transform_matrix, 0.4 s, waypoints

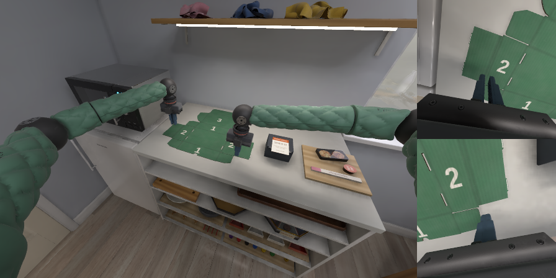R 696 -140 48, 0 0 -100, -40 -92 0, 0. L 924 204 78, -1 -1 -100, -28 -96 1, 9. Base. Head 0 38. Camera 152 0 568, 78 0 -62, 0 -100 0
right matrix: 0.917 -0.398 0.003 0.696 -0.398 -0.917 0.001 -0.140 0.002 -0.002 -1.000 0.048; gripper: 0.000
left matrix: 0.959 -0.284 -0.012 0.924 -0.284 -0.959 -0.007 0.204 -0.010 0.011 -1.000 0.078; gripper: 0.009
base: 0.000 0.000 0.000
head: 0.000 0.662

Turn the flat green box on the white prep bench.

right matrix: 0.917 -0.398 0.003 0.696 -0.398 -0.917 0.000 -0.140 0.003 -0.002 -1.000 0.048
left matrix: 0.928 -0.372 -0.005 1.011 -0.372 -0.928 -0.006 0.168 -0.002 0.008 -1.000 0.052; gripper: 0.000
head: -0.001 0.665
